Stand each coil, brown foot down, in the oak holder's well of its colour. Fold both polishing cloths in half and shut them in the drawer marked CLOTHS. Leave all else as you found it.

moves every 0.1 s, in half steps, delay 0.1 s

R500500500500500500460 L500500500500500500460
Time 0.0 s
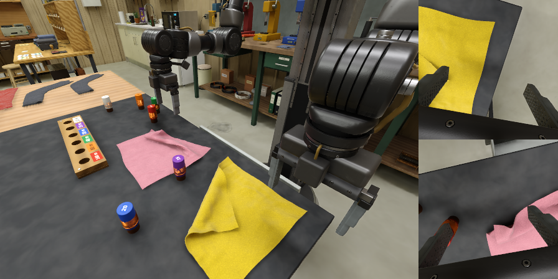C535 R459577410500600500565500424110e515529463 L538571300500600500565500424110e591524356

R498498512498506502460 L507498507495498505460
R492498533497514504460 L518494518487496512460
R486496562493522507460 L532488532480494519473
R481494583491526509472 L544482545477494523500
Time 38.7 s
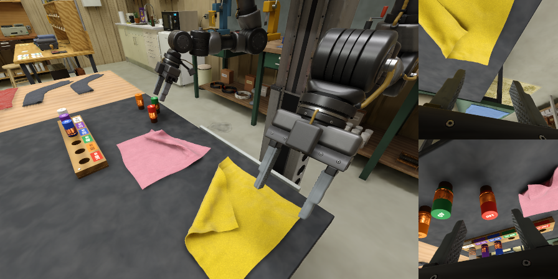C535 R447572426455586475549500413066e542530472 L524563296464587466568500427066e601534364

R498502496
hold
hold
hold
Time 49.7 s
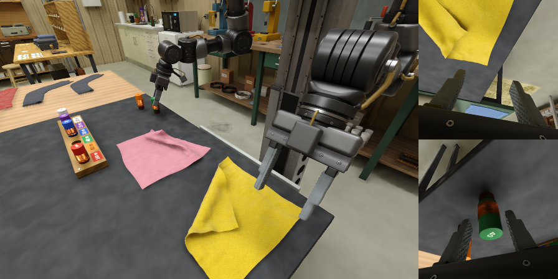C535 R437586443460591488527500404049e529532483 L525563296464587466569500427066e601534365

hold
R500500500500500500477
R500500500
hold
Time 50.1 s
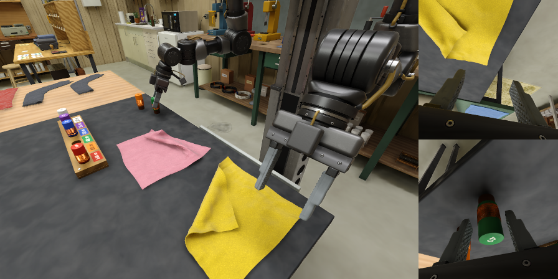C535 R436588443459591488527500404049e528532483 L525563296464587466569500427066e601534365

hold
hold
hold
R500496500
R500476500500500500496
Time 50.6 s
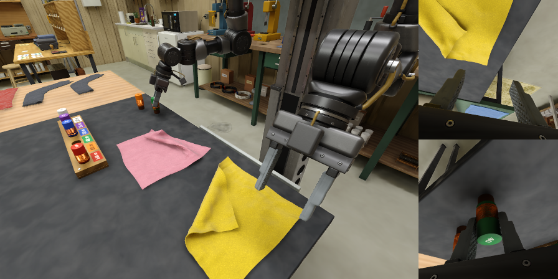C535 R436588443459591488527500404030e528532483 L525563296464587466569500427066e601534365

R497452494
R481438476500496500500
R461440451500492500500
R440460425498488498500
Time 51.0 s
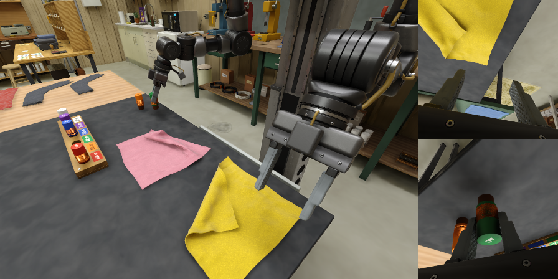C535 R435581441459591488528500404029e528532480 L525563296464587466569500427066e601534365

R425482407498486498500
R420498399498484498500
R420500399500484500500
R420500399500484500500
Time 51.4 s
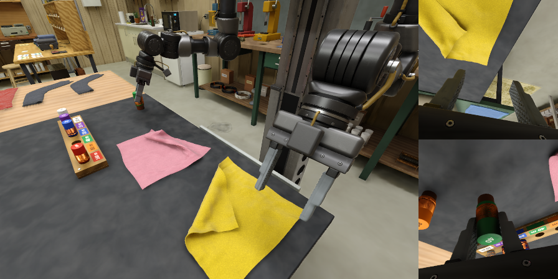C535 R423576426462591484536499407029e513535468 L525563296464587466569500427066e601534365

R420498397500484502500
R422498397500484502500
R420498397500484502500
R420498399500486500500
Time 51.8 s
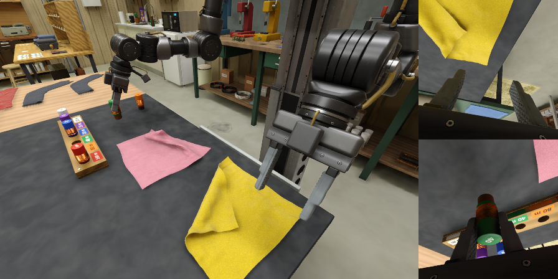C535 R407576407463591480546499411029e492532459 L525563296464587466569500427066e601534365

R420498399500486500500
R425500405500488502500
R432502414500490502500
R449512436
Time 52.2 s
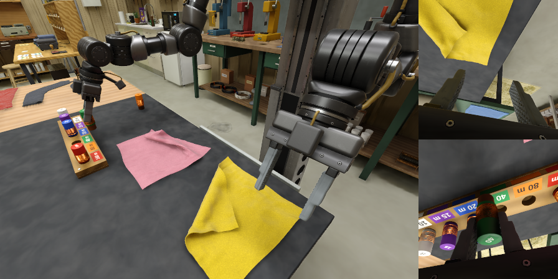C535 R392576388465591477553500415029e474524446 L525563296464587466569500427066e601534365

R466520456
R485520478
hold
hold
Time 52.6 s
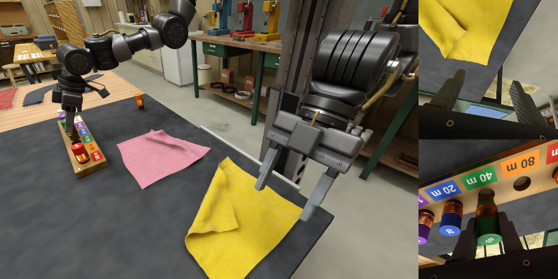C535 R384579378465591477555500417029e464516438 L525563296464587466569500427066e601534365

hold
R500500500
hold
R502504498
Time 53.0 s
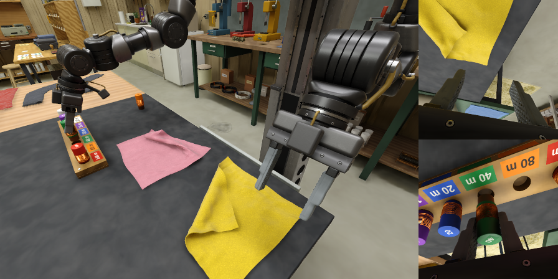C535 R384579378465591477555500417029e464516437 L525563296464587466569500427066e601534365

R504508499
R504510499
R502510500
R500512500
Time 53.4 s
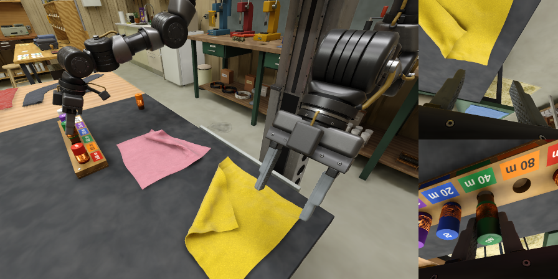C535 R384580378465591477555500417029e464516437 L525563296464587466569500427066e601534365

R500512500
R500512500
R500510500
R500512500
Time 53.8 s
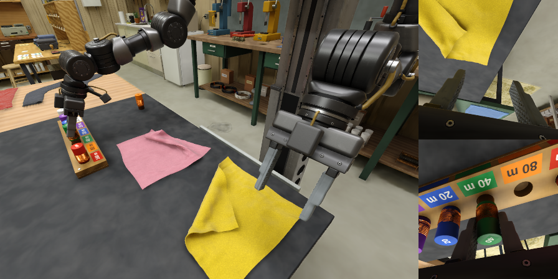C535 R384583378465591477555500417029e464516437 L525563296464587466569500427066e601534365

R500512500
R500512500
R500510500
R502510500
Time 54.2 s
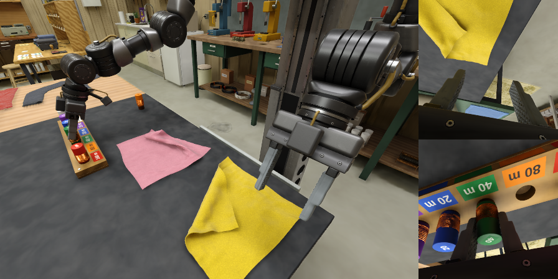C535 R384585378465591477555500417029e463515436 L525563296464587466569500427066e601534365

R502510500
R502510500
hold
hold
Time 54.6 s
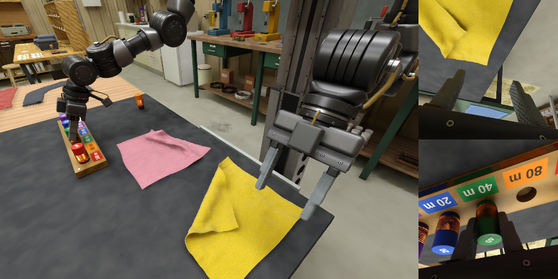C535 R384586378464590477555501417029e463515436 L525563296464587466569500427066e601534365

R498502500500500500500
hold
hold
hold
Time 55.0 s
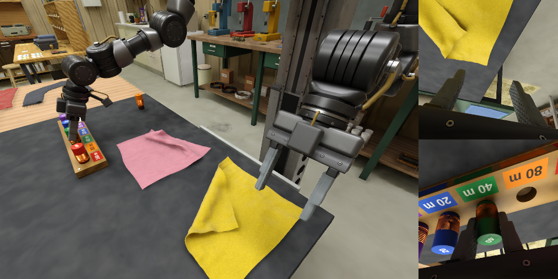C535 R384586378464590477555501417029e463515436 L525563296464587466569500427066e601534365

R500502500
R500500500
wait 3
R500500500500500500513
hold
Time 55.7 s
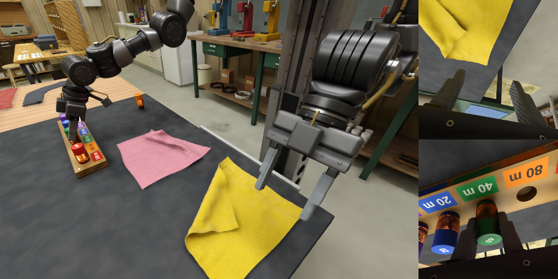C535 R384586378464590477555501417029e463515436 L525563296464587466569500427066e601534365

hold
hold
R500496500
R504482501500500498500
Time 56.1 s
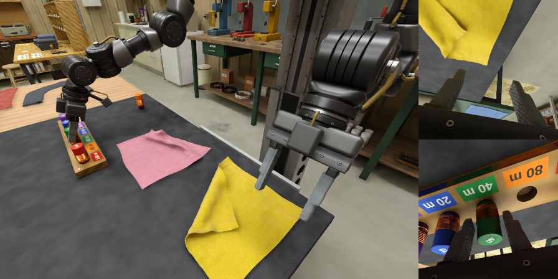C535 R384586378464590477555501417042e463515436 L525563296464587466569500427066e601534365

R507464505
R511438511500502498500
R515420522498506498500
R529428551498510498500
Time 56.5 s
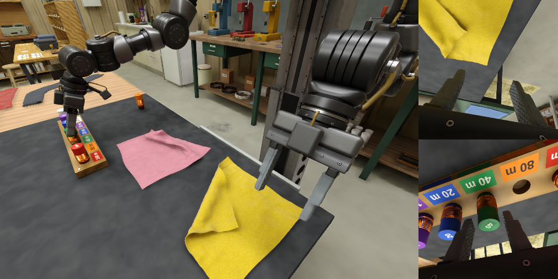C535 R385578379465591477555500416042e465517438 L525563296464587466569500427066e601534365

R541454579498514498523
R551482600498516498500
R553496610498518498500
R555506612500518498500
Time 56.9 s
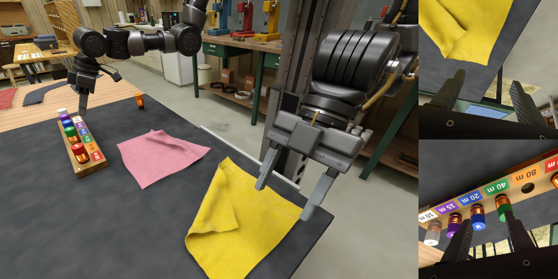C535 R392569391464591478548498412047e476525446 L525563296464587466569500427066e601534365

R555508612500520498500
R555508612500520498500
R555506612500520500500
R553506612500520500500
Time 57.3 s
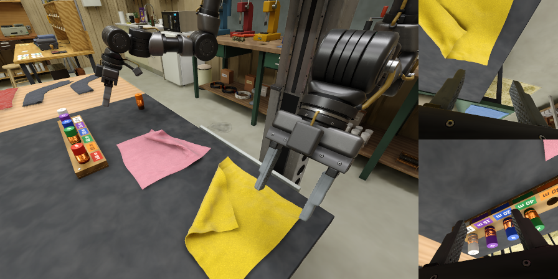C535 R404570415462591482535497407065e491532456 L525563296464587466569500427066e601534365

R555508612500520500500
R553508612502520500500
R552506608504520499500
R547504601504520499500
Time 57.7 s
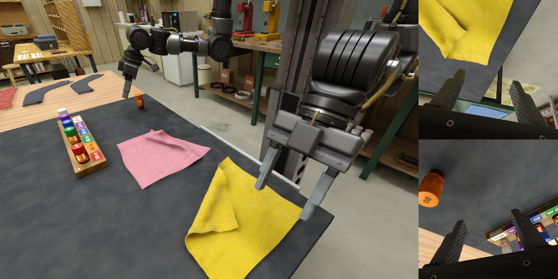C535 R413571433460591487525497403065e508535462 L525563296464587466569500427066e601534365

R542504591502518500500
R534504572502514500500
R527504555504510499500
R514502530
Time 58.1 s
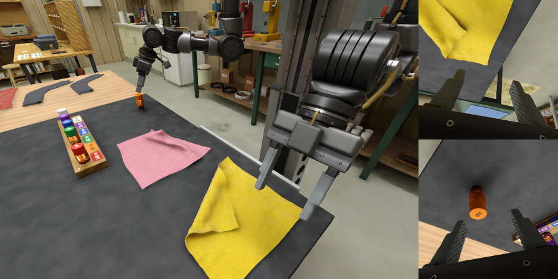C535 R422572451459591493513498401065e519535462 L525563296464587466569500427066e601534365

R506500513
hold
hold
hold
hold
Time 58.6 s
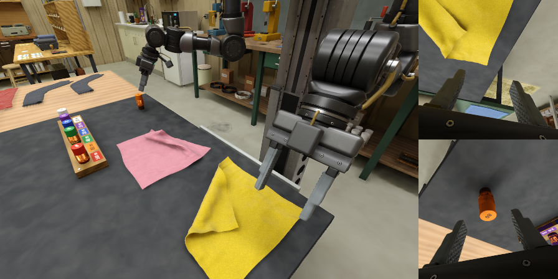C535 R423572454459591495511500401065e521534463 L525563296464587466569500427066e601534365

R488522502500500502484
R476544503
R468562504500500502500
R468562500
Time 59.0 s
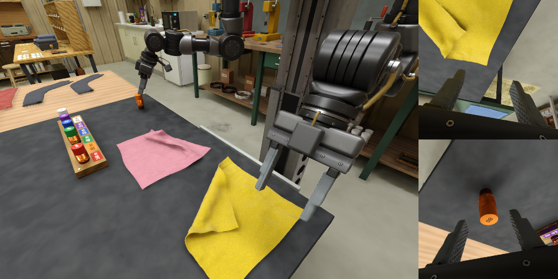C535 R421577454459591495511500401054e520534467 L525563296464587466569500427066e601534365

R473554497500500502500
R481540496
R490522497
hold
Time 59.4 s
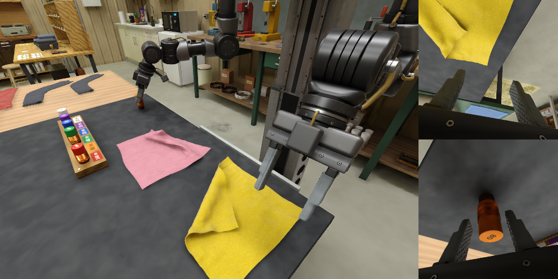C535 R416587454458591496511500401049e515534473 L525563296464587466569500427066e601534365

hold
R500500500500500500477
hold
R500500500
hold
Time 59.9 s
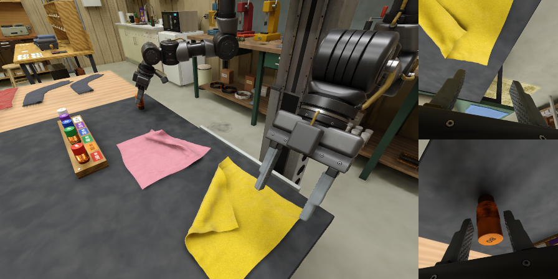C535 R416588454458590495511500401038e515534473 L525563296464587466569500427066e601534365

R500496502
R500476500
R499454496500500500496
R494438472498494500500
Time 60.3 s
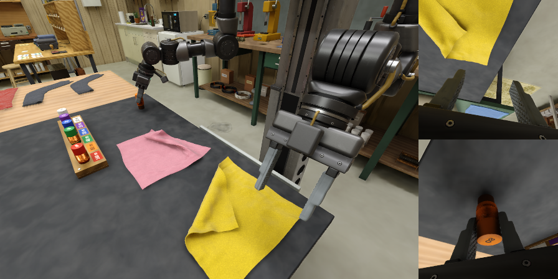C535 R416587454458591495511500401030e515534472 L525563296464587466569500427066e601534365

R489440447498488500500
R481460414498482500500
R474482390498478498500
R470498381498476498500
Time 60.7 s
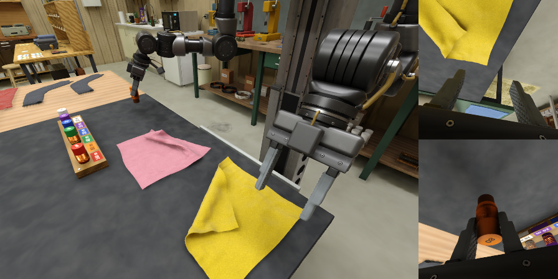C535 R414576446458590492517499402029e512535467 L525563296464587466569500427066e601534365

R470500377498474500500
R472500379500474500500
R474498378500474500500
R474498378500472500500
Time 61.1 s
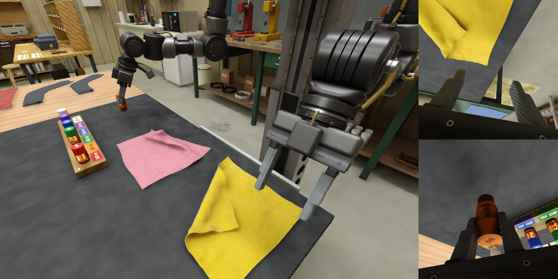C535 R408576423460591485533499406029e500534463 L525563296464587466569500427066e601534365

R472498377500472502500
R470498379500474502500
R472498379502476502500
R472498379502476502500
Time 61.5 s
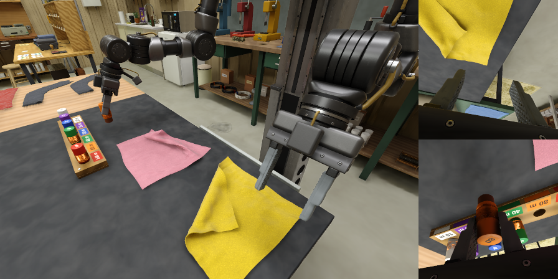C535 R402576400463590479549500413029e487530454 L525563296464587466569500427066e601534365

R474498380502478502500
R475500388500482500500
R479502400498486498500
R482512424
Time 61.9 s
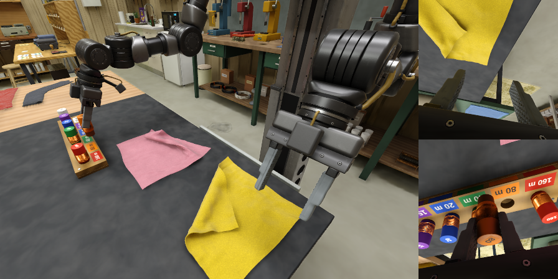C535 R397576378466591475561501421029e475523441 L525563296464587466569500427066e601534365

R489520449
R495518474
hold
hold
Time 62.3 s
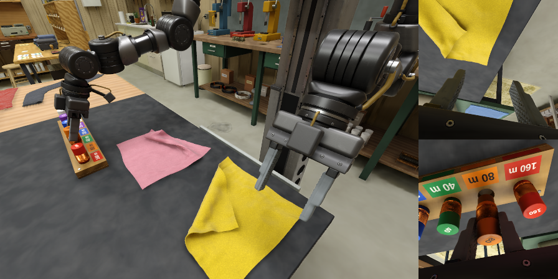C535 R394579367467591473564500423029e469517433 L525563296464587466569500427066e601534365

hold
hold
hold
R502504502
R504510501
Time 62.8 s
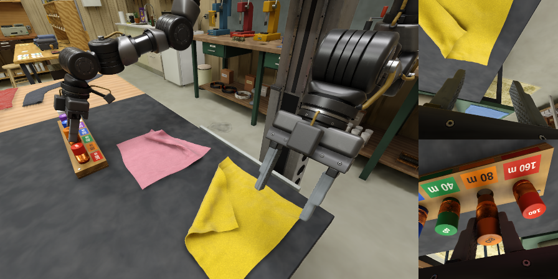C535 R394579366467591473563500423029e469517432 L525563296464587466569500427066e601534365

R504512501
R502512500
R500510500
R500512500
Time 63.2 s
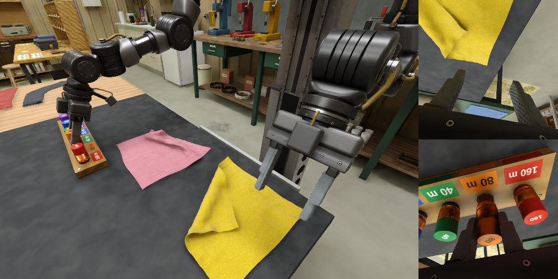C535 R395581366467591473564500423029e469518432 L525563296464587466569500427066e601534365

R500512500
R500512500
R500514502
R500512502
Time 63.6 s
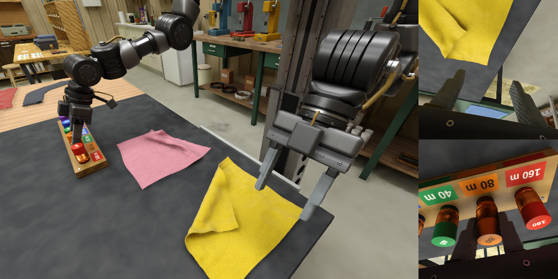C535 R394583366467590473564500423029e469517432 L525563296464587466569500427066e601534365

R502512502
R502510502
R502512500
R502512502
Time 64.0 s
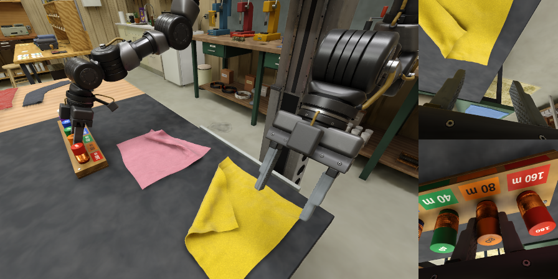C535 R394585366467590473563500423029e468517432 L525563296464587466569500427066e601534365

R502510502
hold
hold
R498502500500500500500 L498498500
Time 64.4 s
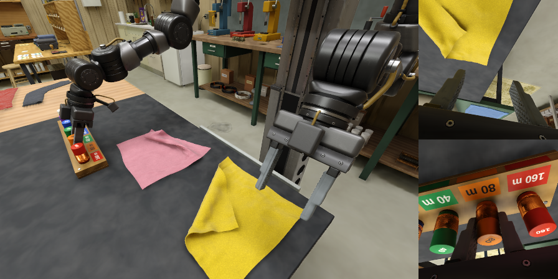C535 R394586366466590473563500423029e468516431 L525563296464587466569500427066e601534365

L498498500
hold
hold
R500500500
hold
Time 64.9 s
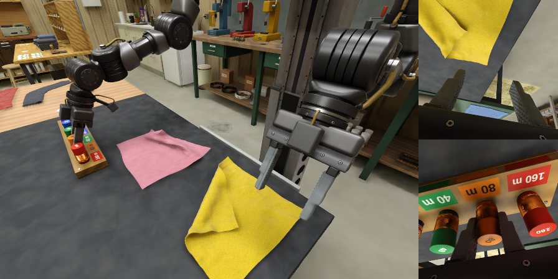C535 R394586366466590473563500423029e468517431 L525563296464587466569500427066e601534365

hold
hold
R500500500500500500513 L500500502500502500466
L502504512498510496500
L501508526495522491500
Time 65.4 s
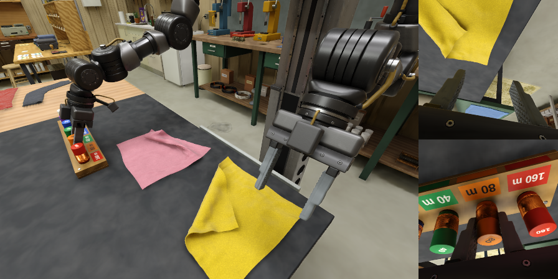C535 R394586366466590473563500423029e468517432 L525563296464587466569500427066e600534366

R502490502500500498500 L505510540494530487500
R504476503 L506510548494534487500
R506458503502496500500 L507514558496536488500
R507446507504492501500 L504516566494538489500
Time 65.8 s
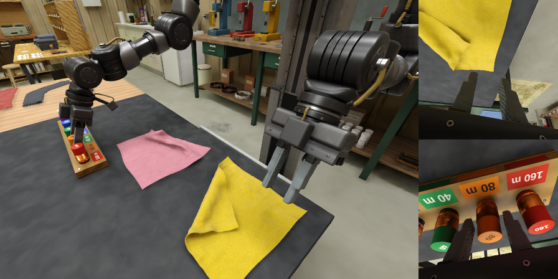C535 R395584366467590473563500423042e469517432 L525565302464588469555493417032e605534365

R518434512508482503500 L506516576496540488500
R524434517511476505500 L508516574494540489500
R524454511508480503500e523514507 L504512550499526492500
Re526508486 L503506524499512496500
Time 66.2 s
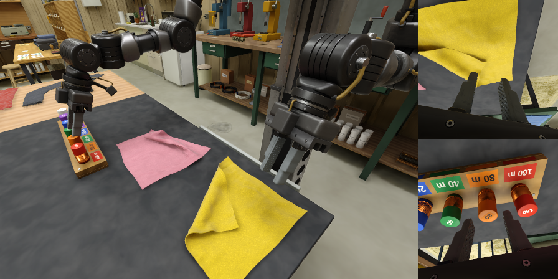C535 R397574368468591474569503428042e471520436 L527567313464590474535487407032e612532368

Re529504474
Re525502473
R504500501502498500508e525504477 L499502504500502500500
R530492514506488503500e534516502 L502506528498514496500
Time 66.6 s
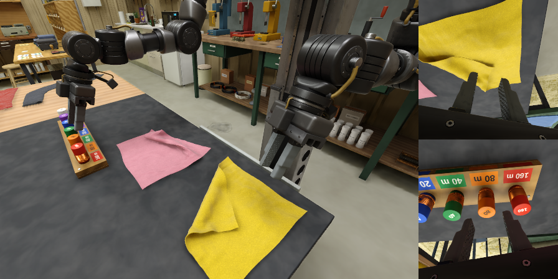C535 R399570369469591474574506432042e476521432 L527568318464591477526486405032e614532368

R558484529511474505500e542528531 L505512556497530492500
R580484540515464506500 L509516573497540490500
R582490544515462504500 L508516580499542492500
R582496544515460504500 L508516576497542492500
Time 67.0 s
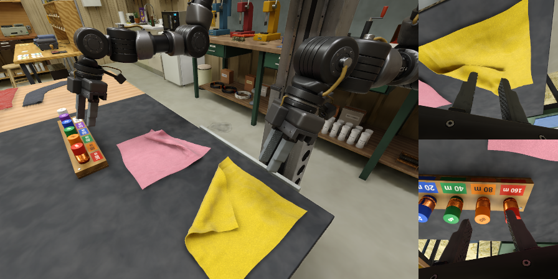C535 R406569372470592475580510441050e484525436 L528570324465591480514484402032e619531365

R580498544515460504500 L505516570497540492500
R582498540515458504500 L505514558497538492500
R584498540515458504500 L504512548497534492500
R584496540514458502500 L503510542497528494500
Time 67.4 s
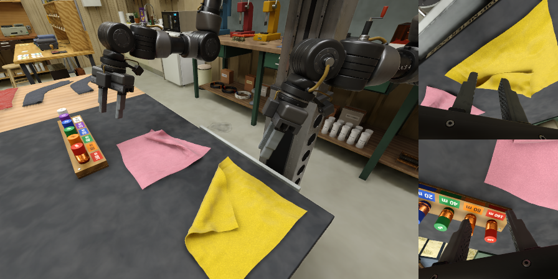C535 R421567380474593476592517465050e494531445 L529573338465593487487482403032e624529363

R582496544514458502500 L504508534498522496500
R580496540512460502500 L503504522500512498500
R575498537510462503500 L501502510
R567498534510464503500
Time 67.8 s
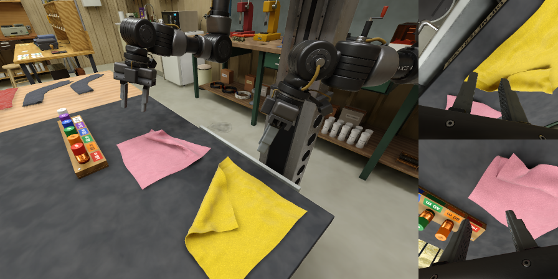C535 R439566388478595478598521496050e506534451 L530575345467594492469481407032e625529360

R558498529510466503500
R545498522508474501500
R534498516506482499500
R519500510502490500500
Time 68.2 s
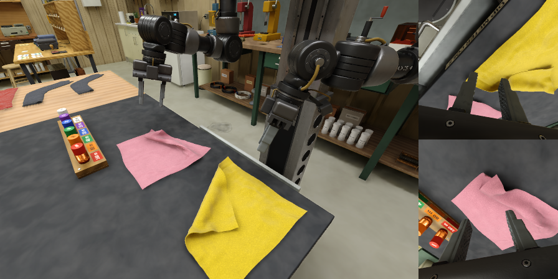C535 R450566394481596480595523519050e515534455 L530575346467594492469481407032e625529360

hold
hold
hold
B499500499
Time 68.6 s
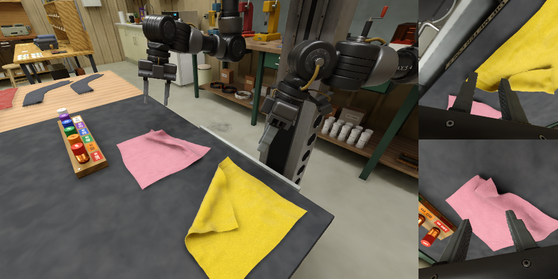C535 R453566395482596480595523524050e518534456 L530575346467594492469481407032e625529360

B492500489
B481500471
R502498504 L501498504 B469501452
R505496509 B464502441
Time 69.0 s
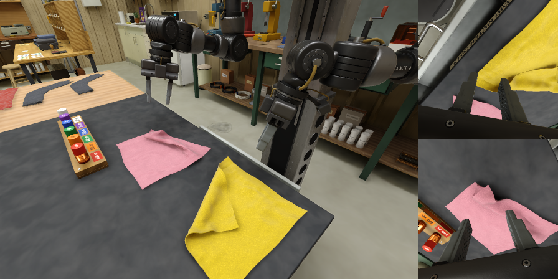C535 R455566402482596481596522520050e521534459 L530575349467594494465482408032e626529361

B465502444
B474501458
B487501478
R495502491 L495504491
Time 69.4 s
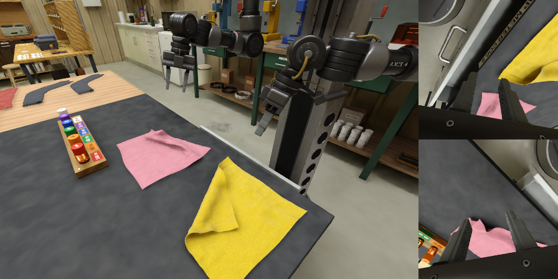C535 R466565426478596483597523506050e539534472 L533574364465594498453480414032e628529360

R493504491
hold
hold
hold
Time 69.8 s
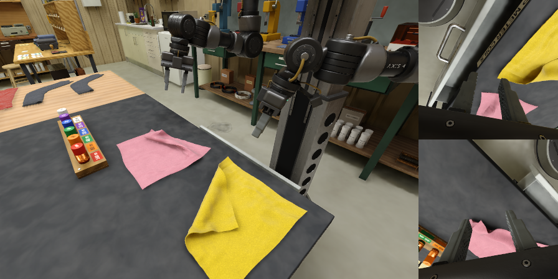C535 R464566425479596484597522506050e539534473 L531575362466594498453481414032e627529360

hold
hold
hold
hold
